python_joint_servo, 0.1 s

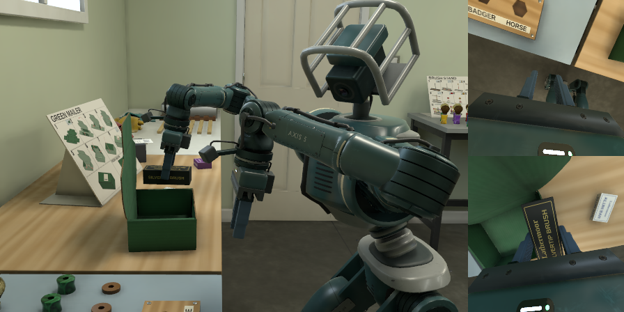R joints 112 37 -96 97 98 -91 66, 499 -160 129, 19 -3 -98, -13 -99 0, 49. L joints 139 69 -115 127 108 -92 55, 357 279 142, 18 0 -98, -1 -100 0, 34. Torso joints 270. Base. Camera 462 1113 481, -11 -97 -23, -99 11 2
right.servo_j([1.948, 0.650, -1.671, 1.688, 1.702, -1.591, 1.158])
right.gripper.move(0.049)
left.servo_j([2.432, 1.208, -2.000, 2.212, 1.884, -1.611, 0.953])
left.gripper.move(0.034)
torso.move(0.270)
base.move(0.000, 0.000, 0.000)

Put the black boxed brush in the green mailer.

right.servo_j([1.927, 0.538, -1.659, 1.645, 1.706, -1.550, 1.092])
right.gripper.move(0.046)
left.servo_j([2.433, 1.209, -1.999, 2.212, 1.886, -1.612, 0.952])
